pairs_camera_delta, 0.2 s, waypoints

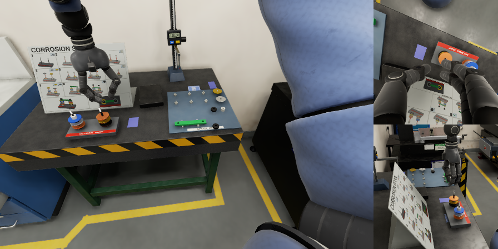R -317 -114 645, -1 72 69, -91 28 -30, 23, tips 0 -24 176, 15 22 178, -15 22 178. Base. Camera 531, 0 -72 -69

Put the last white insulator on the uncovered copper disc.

position x=+55 y=-4 z=+12 rotation rx=+0.0 ry=-4.6 rz=-5.0 grip=-1 thumb thumb_x=+0 thumb_y=+1 thumb_z=+0 index index_x=+0 index_y=+0 index_z=+0 middle middle_x=+0 middle_y=+0 middle_z=+0 | base forward=+0 left=+0 turn_left=+0.0
